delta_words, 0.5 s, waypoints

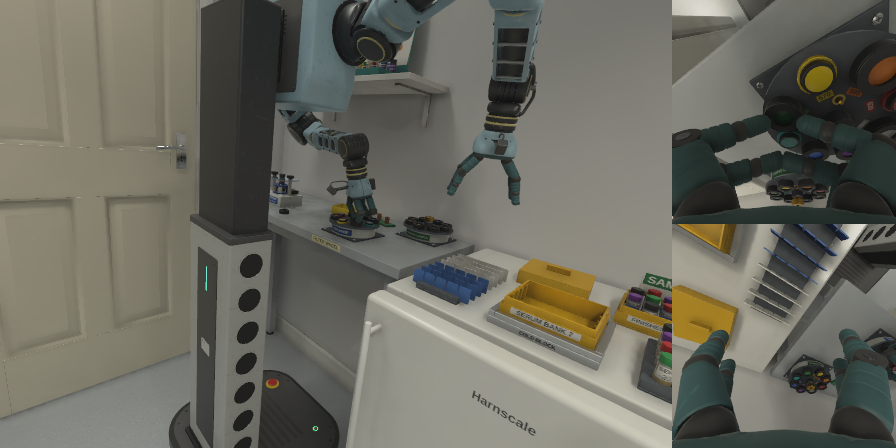R 336 79 733, 4 99 17, -96 -1 27, 112, tips 19 -66 131, 19 66 131, -19 66 131, -19 -66 131. L 105 229 948, 25 97 6, -24 0 97, 21, tips 19 18 108, 19 -19 109, -19 -7 103, -19 5 102. Base. Camera 1130, 3 25 97, 99 -11 0

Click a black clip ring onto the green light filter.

R right 0 tipaway 1t500500500i500500500m500500500r500500500 L right 2 down 18 tipaway 0 close 15t500487491i500518486m500504497r500496498 B500500500
